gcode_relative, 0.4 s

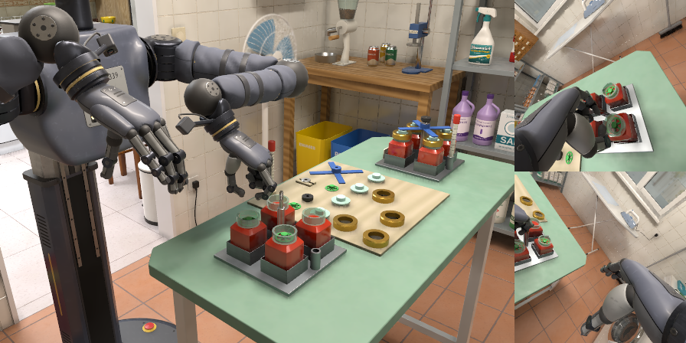R 490 -225 287, 1 0 -100, 94 34 0, 96, tips 15 -12 123, 21 106 124, 4 106 125, -13 107 122, -28 104 102. L 477 47 134, 0 0 -100, -98 -22 0, 11, tips 18 -28 107, 18 -66 108, 7 -43 74, -10 -39 65, -22 -40 58. Base. Camera 990 -634 557, -54 74 -39, 81 59 -1

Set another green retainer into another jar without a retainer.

T2 G91 G1 X-1.0 Y64.8 Z12.0 A0.1 B-0.1 C0.5 S11.8
T2 M100 (ring) 0.0 -1.0 1.1
T2 M100 (little) 1.0 1.0 1.7
